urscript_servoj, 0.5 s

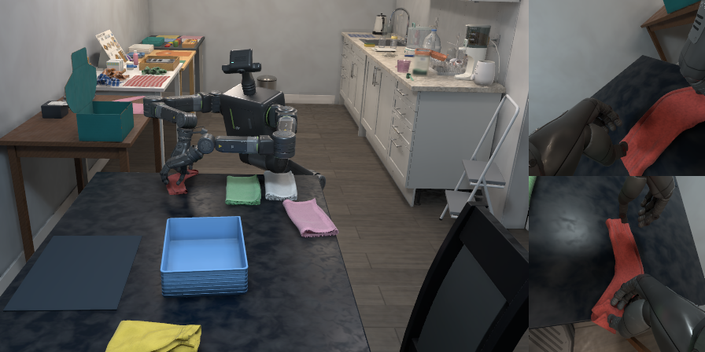R joints 106 24 -90 108 79 -87 75, 459 -22 784, -40 -6 -91, 90 14 -41, 15, tips 15 32 124, 21 62 125, 4 62 125, -12 63 122, -27 65 110. L joints 101 40 -88 91 85 -41 3, 636 84 811, 14 -16 -98, -65 73 -21, 29, tips 15 -25 124, 21 -69 125, 4 -69 125, -12 -69 122, -28 -71 109. Torso joints 132. Base. Camera 1905 1647 1632, -71 -60 -37, -65 76 2
servoj([1.8471, 0.4223, -1.5688, 1.8777, 1.3781, -1.5139, 1.3139]) # right
rq_move(215) # right
set_thumb([0.015, 0.032, 0.124]) # right
set_index([0.021, 0.062, 0.125]) # right
set_middle([0.004, 0.062, 0.125]) # right
set_ring([-0.012, 0.063, 0.122]) # right
set_little([-0.027, 0.065, 0.110]) # right
servoj([1.7655, 0.7053, -1.5330, 1.5884, 1.4844, -0.7190, 0.0583]) # left
rq_move(179) # left
set_thumb([0.015, -0.025, 0.124]) # left
set_index([0.021, -0.069, 0.125]) # left
set_middle([0.004, -0.069, 0.125]) # left
set_ring([-0.012, -0.069, 0.122]) # left
set_little([-0.028, -0.071, 0.109]) # left
set_torso([0.132])
set_base([0.000, 0.000, 0.0000])

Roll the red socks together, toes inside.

servoj([1.8542, 0.4613, -1.5916, 2.0558, 1.2237, -1.5063, 1.4628]) # right
rq_move(171) # right
set_thumb([0.015, 0.025, 0.124]) # right
set_index([0.021, 0.070, 0.125]) # right
set_middle([0.004, 0.073, 0.125]) # right
set_ring([-0.012, 0.070, 0.122]) # right
set_little([-0.027, 0.072, 0.110]) # right
servoj([1.7653, 0.7050, -1.5327, 1.5875, 1.4850, -0.7189, 0.0576]) # left
rq_move(178) # left
